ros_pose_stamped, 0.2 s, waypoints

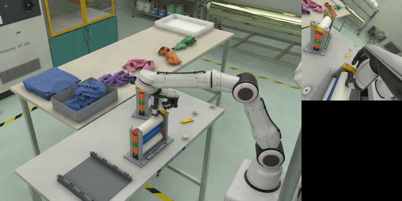R 595 53 177, -1 -3 -100, -17 -99 3, 17, tips 24 39 154, 25 94 157, 8 62 104, -14 57 92, -31 56 80. Base. Camera -46 1205 1103, 44 -71 -54, -85 -53 0
pose: {position: {x: 0.5948, y: 0.0527, z: 0.1770}, orientation: {x: 0.996, y: -0.083, z: -0.002, w: 0.016}}
gripper: {position: 0.0171}
thumb: {thumb_x: 0.0243, thumb_y: 0.0392, thumb_z: 0.1543}
index: {index_x: 0.0246, index_y: 0.0936, index_z: 0.1567}
middle: {middle_x: 0.0084, middle_y: 0.0616, middle_z: 0.1043}
ring: {ring_x: -0.0137, ring_y: 0.0568, ring_z: 0.0917}
little: {little_x: -0.0306, little_y: 0.0563, little_z: 0.0805}
base: {forward: 0.0000, left: 0.0000, turn_left: 0.000}

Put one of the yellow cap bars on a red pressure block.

pose: {position: {x: 0.5944, y: 0.0530, z: 0.1776}, orientation: {x: 0.997, y: -0.078, z: 0.000, w: 0.013}}
gripper: {position: 0.0179}
thumb: {thumb_x: 0.0243, thumb_y: 0.0388, thumb_z: 0.1546}
index: {index_x: 0.0246, index_y: 0.0935, index_z: 0.1568}
middle: {middle_x: 0.0083, middle_y: 0.0616, middle_z: 0.1046}
ring: {ring_x: -0.0137, ring_y: 0.0568, ring_z: 0.0937}
little: {little_x: -0.0305, little_y: 0.0562, little_z: 0.0833}
base: {forward: 0.0002, left: 0.0001, turn_left: 0.000}
